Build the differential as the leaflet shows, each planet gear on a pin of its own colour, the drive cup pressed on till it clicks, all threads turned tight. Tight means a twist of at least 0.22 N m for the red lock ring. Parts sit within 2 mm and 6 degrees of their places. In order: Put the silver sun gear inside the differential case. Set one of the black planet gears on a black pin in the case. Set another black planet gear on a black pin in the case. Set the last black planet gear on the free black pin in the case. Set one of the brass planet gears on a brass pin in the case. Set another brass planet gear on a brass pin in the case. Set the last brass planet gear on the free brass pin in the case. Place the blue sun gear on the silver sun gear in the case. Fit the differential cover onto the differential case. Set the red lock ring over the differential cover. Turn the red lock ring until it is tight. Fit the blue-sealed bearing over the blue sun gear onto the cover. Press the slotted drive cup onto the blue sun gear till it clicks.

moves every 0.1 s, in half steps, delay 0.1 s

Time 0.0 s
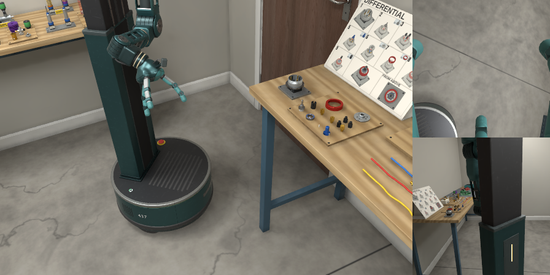C539 R448699537528573438408503462148t500416653i573542653m427542653e432666629

hold
R500494500
R500480500e500482500
R500464500e500464500
R500452500e500454500
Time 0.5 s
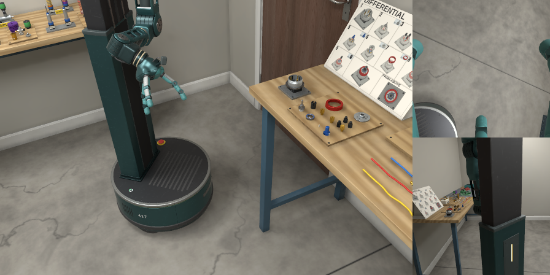C539 R448696537528573438408503462148t500416653i573542653m427542653e432665629

R500448500e499456498
R500450500e499456498
R500460500e500456500
R500476500e501462502
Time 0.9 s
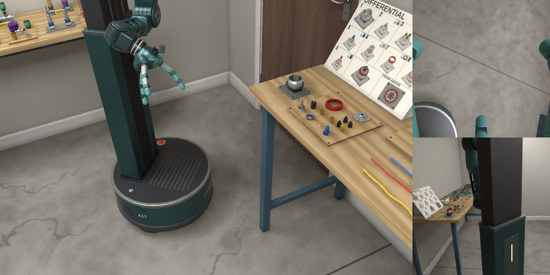C539 R448685537528573438408503462148t500416653i573542653m427542653e432655629

hold
hold
hold
hold
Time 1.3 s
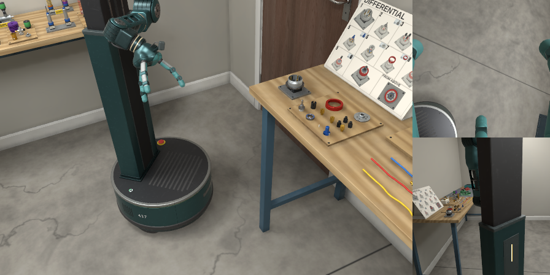C539 R448683537528573438408503462148t500416653i573542653m427542653e432650629

hold
B500500498
B500500491
B501500479
B501500467
R499500498 B502500456
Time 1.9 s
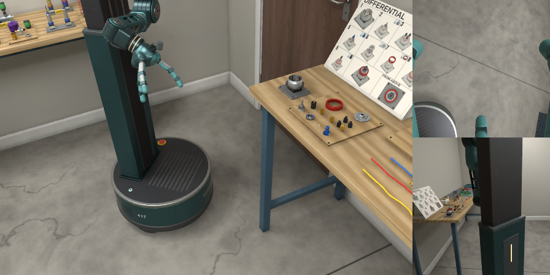C539 R445683537527573437407503464148t500416653i573542653m427542653e432650629

B502500446
R497500500 B502500438
B502500431
B502500425
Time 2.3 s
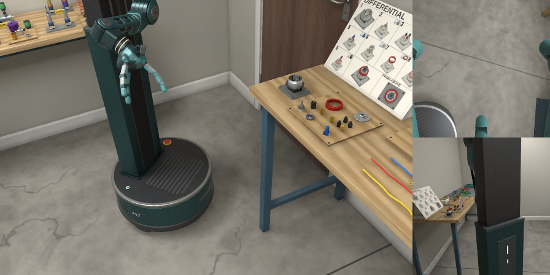C539 R430683533517573434402503479148t500416653i573542653m427542653e431650626

B503500421
B503500418
B503500418
B503500418
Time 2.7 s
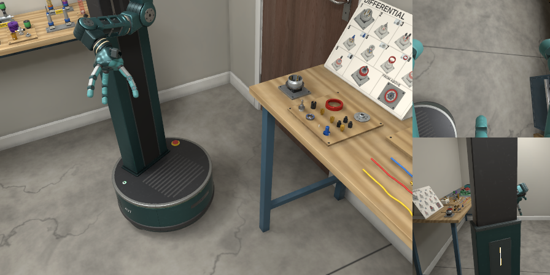C539 R406683532502573432400504501148t500416653i573542653m427542653e427650623

B503500421
B502500426
B502500433
B502500440
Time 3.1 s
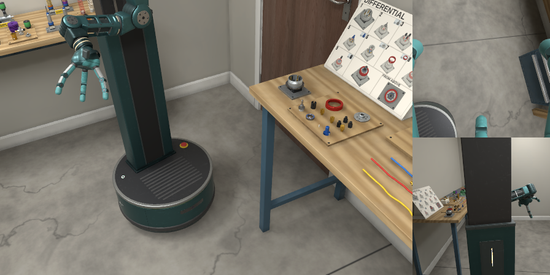C539 R382683537486573434403503524148t500416653i573542653m427542653e424650620

B502500449
B502500459
B501500470
B501500481
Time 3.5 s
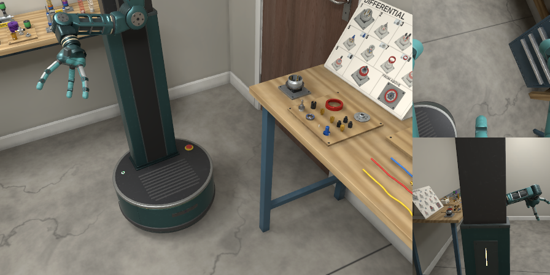C539 R367683543476573436408504538148t500416653i573542653m427542653e421650619

R502500500
B504500499
R502500498 B510500500
B518500498
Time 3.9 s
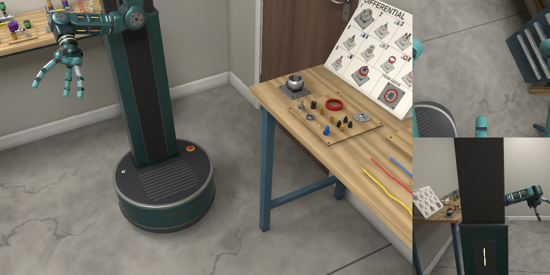C539 R364683544474573437409504541148t500416653i573542653m427542653e420650618

R503500494 B524500497
B531500495
B538500494
B544500493
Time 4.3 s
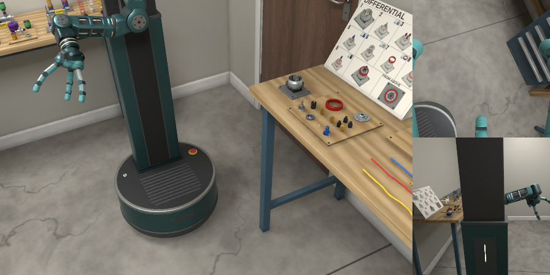C539 R367683536474573437409504542148t500416653i573542653m427542653e424650609

B549500493
B554499492
B559499492
B564499493
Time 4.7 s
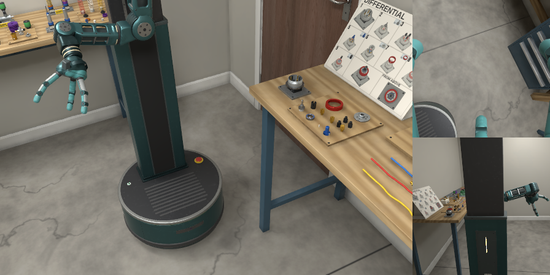C539 R374683519473573438410504544148t500416653i573542653m427542653e432650591

B568500494
B570499492
B573499490
B574499490
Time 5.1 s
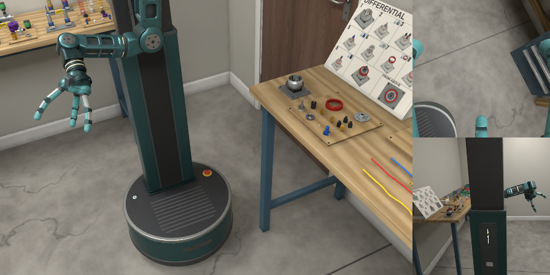C539 R382683494471573439411503546148t500416653i573542653m427542653e443650566

B575499492
B576499491
B576499491
B575500492
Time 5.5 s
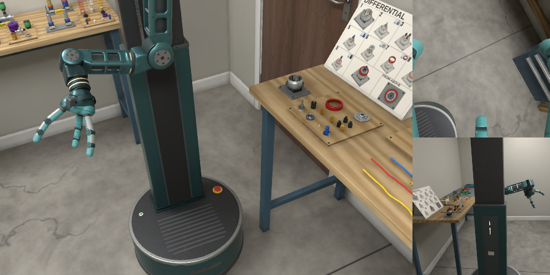C539 R391683467469573439413503549148t500416653i573542653m427542653e454650536

B573500492
B571500491
B568499490
B565499491
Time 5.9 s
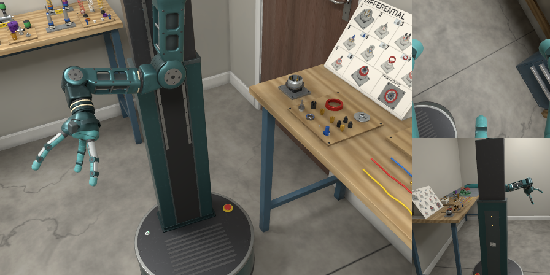C539 R400683439468573440414503551148t500416653i573542653m427542653e464650507

B561499493
B555500494
B551500495
B545500494
